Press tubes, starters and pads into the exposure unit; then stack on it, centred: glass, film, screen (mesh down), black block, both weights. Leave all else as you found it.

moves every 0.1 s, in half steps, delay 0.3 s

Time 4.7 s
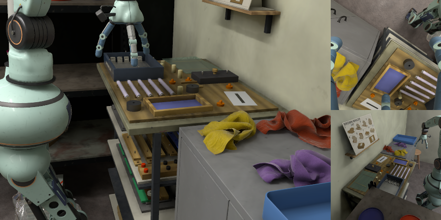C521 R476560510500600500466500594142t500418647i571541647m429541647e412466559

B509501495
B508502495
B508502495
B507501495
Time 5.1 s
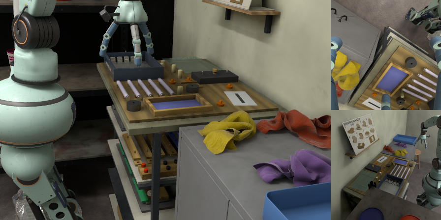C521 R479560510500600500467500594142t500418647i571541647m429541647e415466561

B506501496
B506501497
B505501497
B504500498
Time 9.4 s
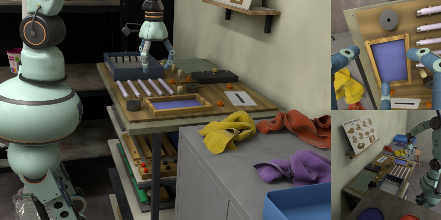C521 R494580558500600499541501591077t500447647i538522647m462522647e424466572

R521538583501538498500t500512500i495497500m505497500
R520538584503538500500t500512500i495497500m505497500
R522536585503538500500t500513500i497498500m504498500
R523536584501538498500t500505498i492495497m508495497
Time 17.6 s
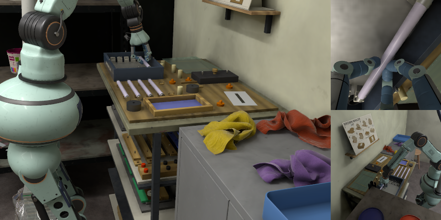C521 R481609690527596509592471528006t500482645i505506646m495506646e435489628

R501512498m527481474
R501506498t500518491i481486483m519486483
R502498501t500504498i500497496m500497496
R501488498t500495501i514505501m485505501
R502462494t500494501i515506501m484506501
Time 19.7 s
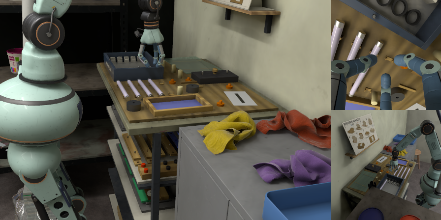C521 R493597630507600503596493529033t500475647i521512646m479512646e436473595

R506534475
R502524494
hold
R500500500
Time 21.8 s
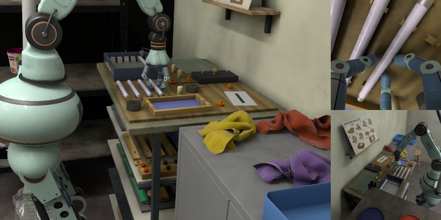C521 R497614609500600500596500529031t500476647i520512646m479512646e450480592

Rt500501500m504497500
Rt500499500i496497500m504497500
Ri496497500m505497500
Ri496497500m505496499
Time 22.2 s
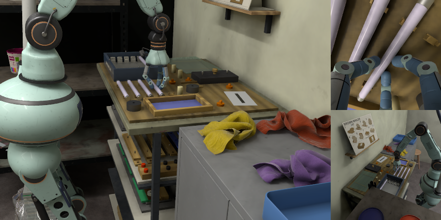C521 R497614609500600500596500529022t500482647i516510646m484510647e450480592

Rt500501499i495497499m505496499
Ri495496499m505496499
Ri495496499m505496499
Ri495496499m506496499
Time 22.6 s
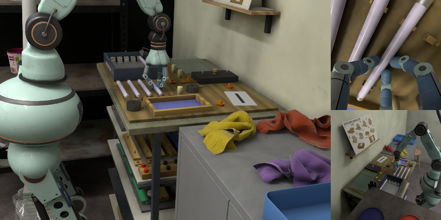C521 R497614609500600500596500529018t500480647i513508647m487508647e450480592

Rm506495499
Ri494496499m506495499
Ri494495499
Ri498497498
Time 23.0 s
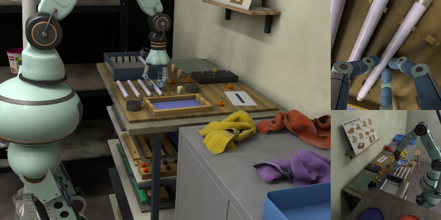C521 R497614609500600500596500529014t500479647i510507647m490507648e450480592

Rt500512495i487491490m515489489
Rt500521489i476484480m526483478
Rt500528484i470481472m533479469
R497498500m531480471
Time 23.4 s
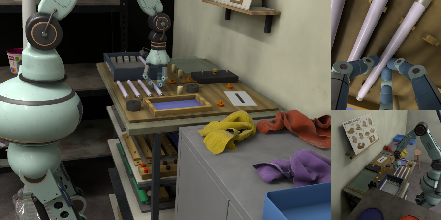C521 R497614609500600500596500529011t500479647i508506648m492507649e450480592

R497478500t500526485i472482474
R498454503
R494430518
R488422541
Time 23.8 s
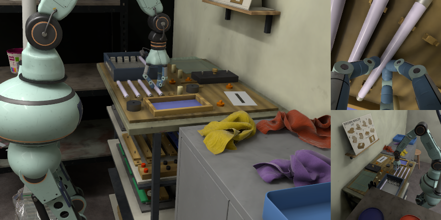C521 R497613609500600500596500529006t500482646i505505646m495506647e450480592

R480444572501500498500
R473478594
R469494606501500498500
R469498606502500497500
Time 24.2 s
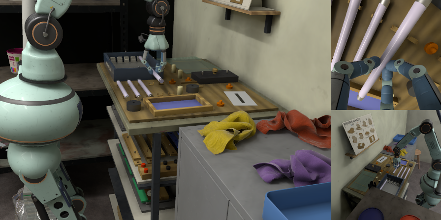C521 R495599615500600500596500529006t500482646i505505646m495506647e440474591

R469498606502500497500
R468500605
R469500606501500498500
R469498606502500497500
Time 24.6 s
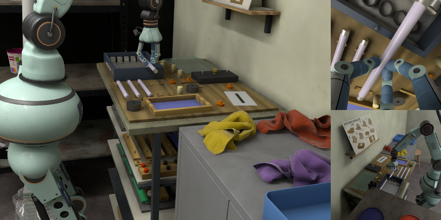C521 R488597638503600500596497529006t500482646i505505646m495506647e437474598

R468498608
R468500605502500497500
R469500604
R469500599
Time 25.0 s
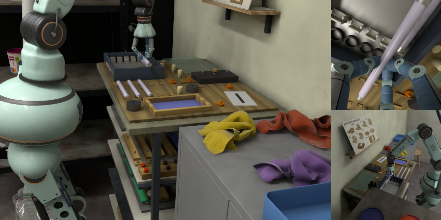C521 R481596662504600500596496529006t500482646i505505646m495506647e435478609

R477506575503500500500
R486512549
R495510521
hold
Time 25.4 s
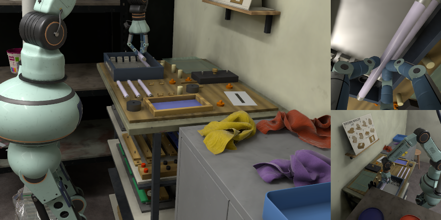C521 R474597683506600501596494529006t500482646i505505646m495506647e434483621

hold
R500498500501500498500
R500500500
hold
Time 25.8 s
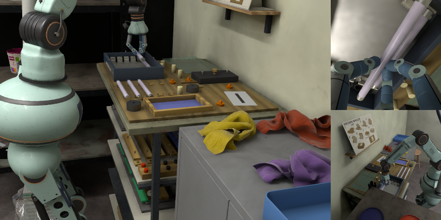C521 R473598688506600502596494528006t500482646i505505646m495506647e434486625

R500502500
R499514502
R498526503
R498532503
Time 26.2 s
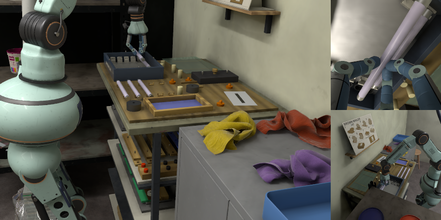C521 R473598688507600502596493528006t500482646i505505646m495506647e434486624

R500530500
R501524496
R502518494
R501516496
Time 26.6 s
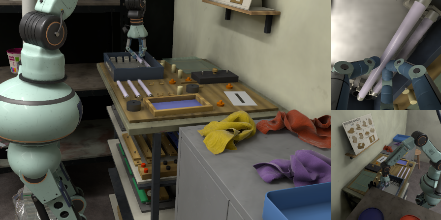C521 R473604688507600502596493528006t500482646i505505646m495506647e435488627

R500518497
R500520500
R500520500
R500520500
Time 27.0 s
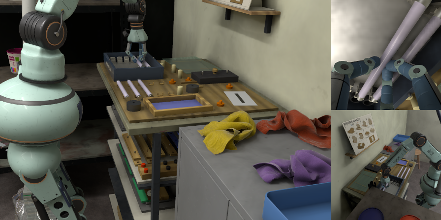C521 R473608687507600502596493528006t500482646i505505646m495506647e436489628

hold
hold
R502512501t500522488i475483478m526481475
R502504501t500511495i490492491m511490489
R502496501t500498500i509502500m491502498
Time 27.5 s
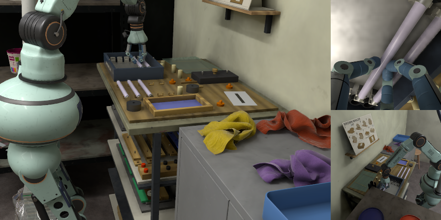C521 R473609687507600503596493528006t500482645i505506645m495506647e437490629

R500484500t500494501i516507501m484506500
R502456494500500500500t500494501
R503438480t500495501
R508448449499500502500t500498500
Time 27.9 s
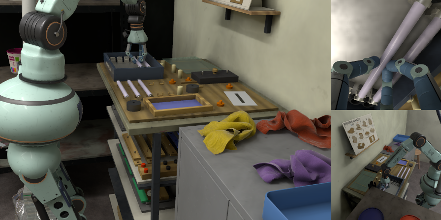C521 R473608688507600502596493528010t500480646i508506644m493506645e436490628

R514470416
R516488400500500503500
R515496395499500504500
R517498396
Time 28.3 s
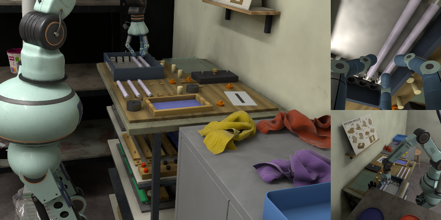C521 R474598680506600502596494529033t500475647i521512646m480512646e434484621

R517498396
R515498395498500503500
R515500395
R517500396
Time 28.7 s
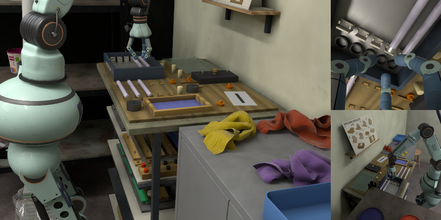C521 R478597657504600502596495528033t500475646i521513646m479512646e433476608

R516498397496500502500
R517498396
R517500396498500503500
R516510400
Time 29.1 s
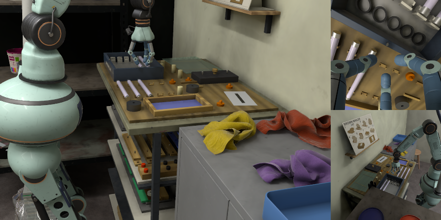C521 R481596634502600502596497529033t500475646i521513646m479512646e432472597

R514520413
R509532444497500500500
R505538474
R502526494
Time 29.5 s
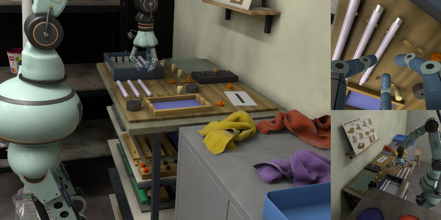C521 R485598612500600501596499529033t500475646i521513646m479512646e431470588

hold
R500500500
hold
R500504500
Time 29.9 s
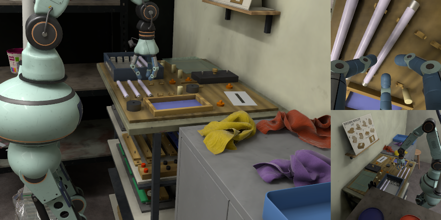C521 R486603606500600500596500529033t500475646i521513646m479512646e436472588

R502522501
R502540501
R503548500
R501544498
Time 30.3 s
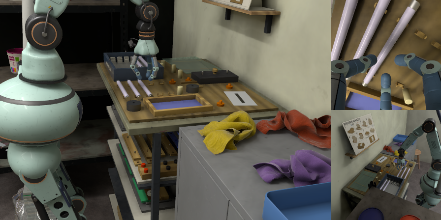C521 R486604606500600500596500529033t500475646i521513646m479512646e436472588

R498526499
R498508499500498500500
hold
hold
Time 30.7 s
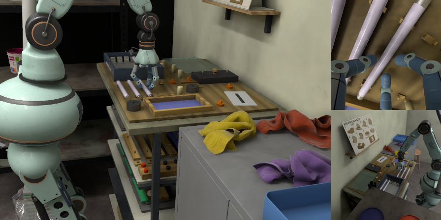C521 R486614606500600500596500529033t500475646i521513646m479512646e444476590

Rt500504500i496498500m504498500
hold
Rt500504500i496498500m504498500
Rt500504500i496497500m504497500
Rt500504500i496497500m504497500
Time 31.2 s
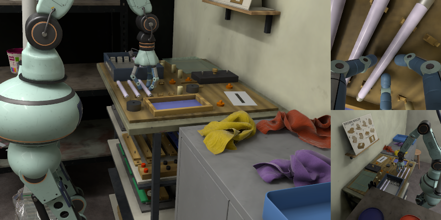C521 R486614606500600500596500530032t500476646i521512646m480512647e444477591

Rt500504500m504497500
Rt500499500i496497500m505497500
Ri496497500m505497500
Ri495497499m506496499
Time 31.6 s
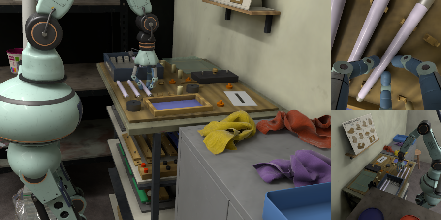C521 R486614606500600500596500530022t500480647i516510647m484509647e444477591

Ri495497499m506496499
Ri495497500m506496499
Rm506496499
Ri495496500m506495499
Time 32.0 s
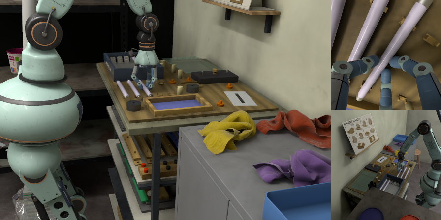C521 R486614606500600500596500530017t500479647i513508647m488507648e444477591

Ri494495499
Rt500505498i493495496m508494495
Rt500516493i481488486m519487485
Rt500525487i472482475m529482474
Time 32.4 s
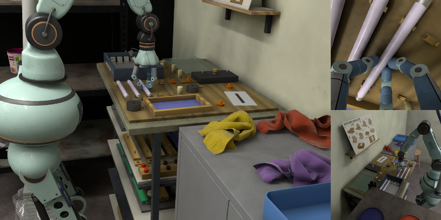C521 R486614606500600500596500530013t500478647i509507648m492506648e444476591

Rt500527485i470481472m531480471
R497496500
R497478500
R498454503
